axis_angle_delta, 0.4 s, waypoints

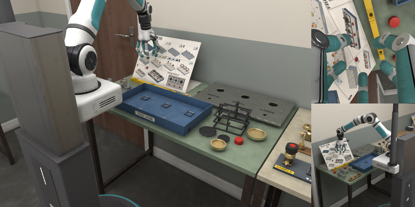R 663 190 197, 9 -1 -100, -27 96 -3, 63, tips 0 -44 147, 36 -12 147, 22 30 147, -22 30 147, -36 -12 147. Base. Camera -418 -760 632, 68 57 -47, 63 -77 -3

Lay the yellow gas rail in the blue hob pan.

position: -1.3 -3.5 -2.8; rotation: -0.17 -0.38 0.91 1.5; gripper: 5.1; thumb: 0.0 0.8 -0.1; index: -0.4 0.2 -0.1; middle: -0.2 -0.4 -0.1; ring: 0.2 -0.4 -0.1; little: 0.4 0.2 -0.1
base: 0.0 0.0 0.0
